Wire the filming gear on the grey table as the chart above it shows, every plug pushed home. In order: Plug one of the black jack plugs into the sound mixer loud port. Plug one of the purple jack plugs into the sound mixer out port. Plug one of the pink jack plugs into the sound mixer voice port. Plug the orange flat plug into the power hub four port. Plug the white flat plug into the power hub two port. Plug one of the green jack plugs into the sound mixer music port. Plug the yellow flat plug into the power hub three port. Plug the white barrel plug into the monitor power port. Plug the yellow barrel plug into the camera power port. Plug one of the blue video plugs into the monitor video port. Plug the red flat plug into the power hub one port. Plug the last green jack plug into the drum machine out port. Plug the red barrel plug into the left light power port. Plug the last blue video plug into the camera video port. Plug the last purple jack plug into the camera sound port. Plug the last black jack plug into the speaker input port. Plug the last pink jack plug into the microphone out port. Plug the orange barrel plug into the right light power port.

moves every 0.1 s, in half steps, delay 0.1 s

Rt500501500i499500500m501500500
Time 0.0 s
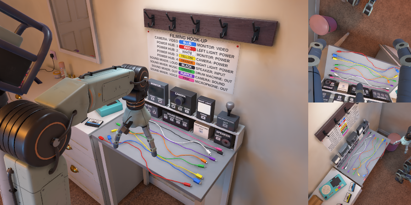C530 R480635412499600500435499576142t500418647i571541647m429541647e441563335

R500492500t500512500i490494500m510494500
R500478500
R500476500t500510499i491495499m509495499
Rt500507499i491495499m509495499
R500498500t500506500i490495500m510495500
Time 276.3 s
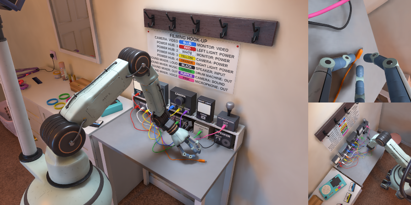C530 R543704469568567470495463407021t500481647i516509647m484510647e477581467

R521518483500476500500
R514522488500484500500
R508520493500492500500
R504516498
hold
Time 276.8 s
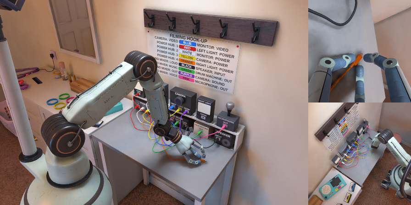C530 R548709465572567482512462408021t500481647i516509647m484510647e483584462

R500502500
Rt500499500
hold
R500502500t500504500i496498500m504497500
R500504500
R501506498i496498500m504497500
R501506498t500504501i495497500m504497500
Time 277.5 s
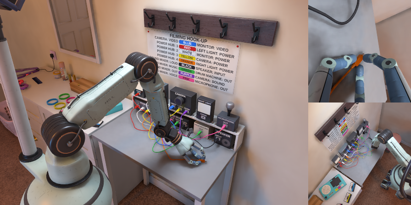C530 R548710465572567483513463408017t500484646i514508647m485509647e483585462

Rt500501500i497498499m503498499
Rt500503498i494496496m507495496
Rt500506496i491495493m511491492
Rt500507496i491495494m511491492
Rt500507497
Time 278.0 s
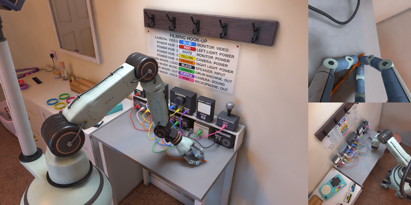C530 R548711465572567483513463408005t500488645i506503643m489508646e483585462

R501498498i496498498m510491494
R500490500m510490494
R500480500t500506497i499499500m508491495
R500472500t500505498i501500502m506492496
R500470500
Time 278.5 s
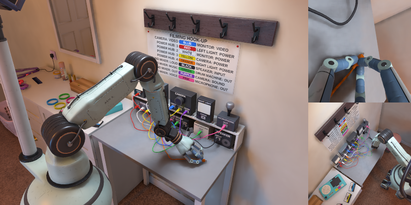C530 R548710465572567483513463408003t500488646i503502642m490508646e483583462

R500472500i501500501
R500482500i500500499
hold
Rm505491496
hold
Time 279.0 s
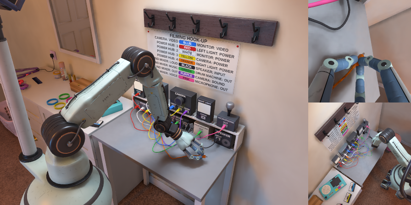C530 R548703465572567483513463408004t500487646i504502643m489508646e481579460

R500500500500498500500t500504498i502501501m503494497
R498492509500490497500i501501501
R498482519500480497500
R498472526500472497500
R497466530501466496500
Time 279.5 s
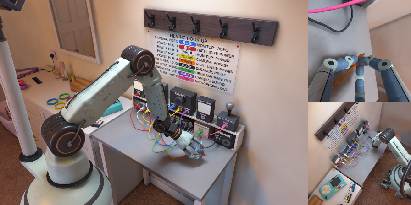C530 R548701467574566488519462410006t500487646i505503643m488507646e480577460

R495466532501464496500
R497466533501464496500
R497464533501462496500
R497464533501462496500t500505498m504493497
R498464532502464497500t500506497i498499499m506492496
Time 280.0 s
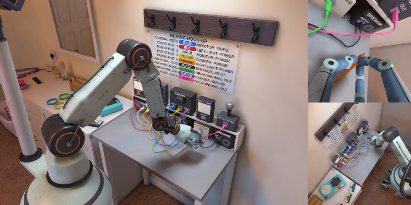C530 R547693476577563512544461419006t500487646i505503643m488507646e478569455

R497466533502464497500t500505498i499500500m504493497
R499464534502462497500t500506497i498499499m506492496
R500466533502462497500t500507497i498498499m507491495
R498464532502462497500t500508496i497498497m509491494
R499464534502462497500t500509496i496497498m510490494
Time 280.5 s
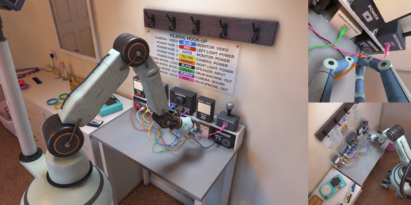C530 R546682487569560541570460441004t500487646i504502643m488507646e476563448

R501466538504462498500t500510495i495497497m511489493
R505474539504464498500i497498498
R515492539502474497500
R522512540501486498500
R523520536t500507497i501501501m507491495
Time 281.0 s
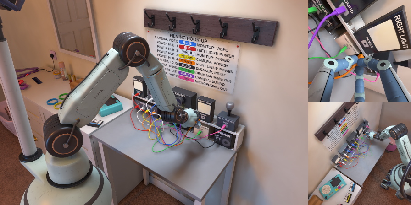C530 R547674498554557562584459464003t500487646i502501641m488507646e477561443

R517518524500498500500
R509510512
hold
R500500500t500505498i504502502m503494497
hold
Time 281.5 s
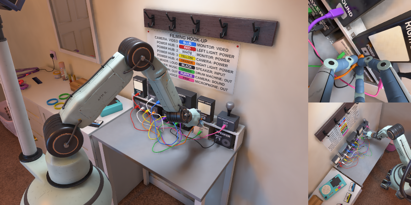C530 R551678504552557564585459467004t500487646i503502642m488507646e480566446

Ri502501501m504494497
hold
R503498502500498503500
R506498505501496506500
R506498505501496506500
